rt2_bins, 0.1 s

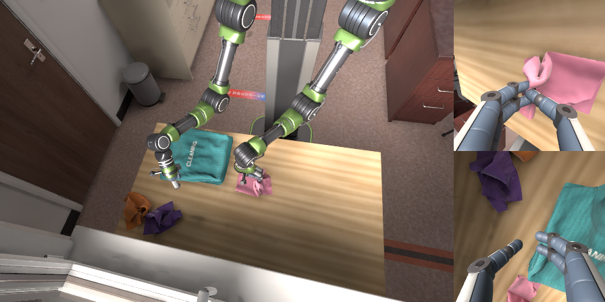R 636 -422 944, 7 0 -100, -86 -50 -6, 20, tips 0 -19 145, 12 18 147, -12 18 147. L 532 -72 881, 0 48 -87, 0 -87 -48, 0, tips 0 2 144, 12 -7 146, -12 -2 144. Base. Camera 951 5 2022, -41 -19 -89, -21 97 -11

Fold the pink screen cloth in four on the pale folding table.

0 128 128 128 128 128 128 214 128 128 128 128 128 128 128 128 128 128 135 130 123 128 128 255 128 128 128 128 128 128 128 128 128 128 128 128
